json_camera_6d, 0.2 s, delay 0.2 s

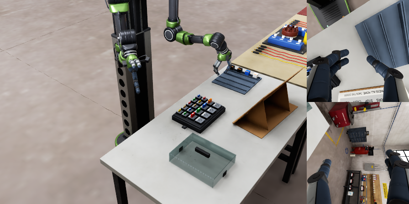R -71 -104 1361, 23 69 -69, 0 -70 -71, 126, tips 0 -75 146, 12 74 147, -12 74 147. L 445 -196 2002, -4 83 55, 96 -13 26, 42, tips 0 30 146, 12 -29 147, -12 -29 146. Base. Camera 1966, -4 -81 -58
{"right": {"position": [-0.071, -0.104, 1.361], "rotation": [0.974, -0.162, 0.160, 0.000, -0.704, -0.711], "gripper": 0.126, "thumb": [0.000, -0.075, 0.146], "index": [0.012, 0.074, 0.147], "middle": [-0.012, 0.074, 0.147]}, "left": {"position": [0.445, -0.196, 2.002], "rotation": [-0.293, -0.540, 0.789, 0.955, -0.133, 0.264], "gripper": 0.042, "thumb": [0.000, 0.030, 0.146], "index": [0.012, -0.029, 0.147], "middle": [-0.012, -0.029, 0.146]}, "base": [0.000, 0.000, 0.000]}

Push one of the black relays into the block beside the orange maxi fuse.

{"right": {"position": [-0.071, -0.104, 1.361], "rotation": [0.974, -0.161, 0.160, 0.001, -0.703, -0.712], "gripper": 0.126, "thumb": [0.000, -0.075, 0.146], "index": [0.012, 0.074, 0.147], "middle": [-0.012, 0.074, 0.147]}, "left": {"position": [0.505, -0.258, 2.084], "rotation": [-0.537, -0.473, 0.699, 0.844, -0.294, 0.449], "gripper": 0.042, "thumb": [0.000, 0.030, 0.146], "index": [0.012, -0.029, 0.146], "middle": [-0.012, -0.028, 0.146]}, "base": [0.000, 0.000, 0.000]}
